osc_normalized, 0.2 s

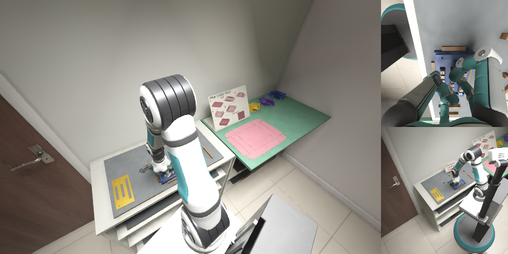R 417 -79 85, 0 -3 -100, 35 -94 3, 34, tips 0 28 100, 25 -8 109, 13 15 147, -16 22 108, -17 -7 146. Base. Camera -1 126 854, 51 -53 -67, -72 -69 0

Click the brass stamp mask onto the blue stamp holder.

[0.023, 0.033, 0.005, 0.000, 0.000, 0.000, 0.58, 0.000, 0.000, 0.000, 0.000, 0.000, 0.000, -0.006, 0.002, 0.000, 0.000, 0.000, 0.000, 0.000, 0.000, 0.000, 0.000, 0.000, 0.000]
